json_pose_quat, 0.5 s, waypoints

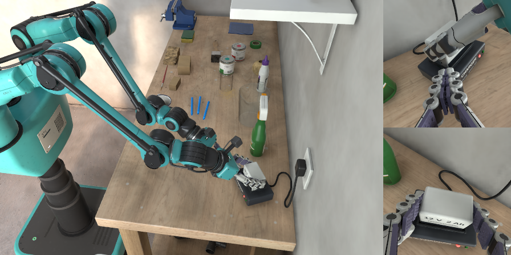R 864 -137 78, 71 33 -62, 42 -91 0, 74. L 803 -98 54, 82 -30 -49, -34 -94 0, 0. Camera 782 -804 895, -12 72 -69, 99 15 -2
{"right": {"position": [0.864, -0.137, 0.078], "rotation": [0.092, -0.880, -0.192, -0.425], "gripper": 0.074}, "left": {"position": [0.803, -0.098, 0.054], "rotation": [0.088, 0.849, -0.148, 0.499], "gripper": 0.000}}

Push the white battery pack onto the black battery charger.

{"right": {"position": [0.866, -0.137, 0.077], "rotation": [0.092, -0.884, -0.197, -0.415], "gripper": 0.064}, "left": {"position": [0.805, -0.098, 0.048], "rotation": [0.087, 0.853, -0.148, 0.493]}}
